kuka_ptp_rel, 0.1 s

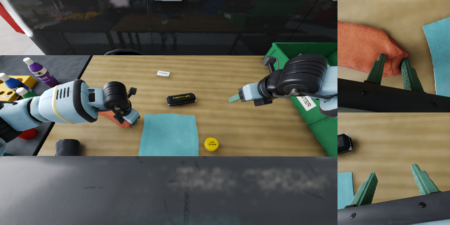R joints 114 69 -97 129 -114 70 54, 468 -287 140, 42 7 -91, 18 -98 1, 65. L joints 88 42 -85 116 -119 90 41, 432 183 15, 11 7 -99, -54 -83 -12, 31. Torso joints 441. Base. Head 0 58. Camera 164 0 518, 53 0 -85, 0 -100 0

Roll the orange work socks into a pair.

L: PTP_REL {A1 -0.01, A2 0.10, A3 0.04, A4 -0.26, A5 0.04, A6 -0.17, A7 -0.31}
L: GRIP(24.3)
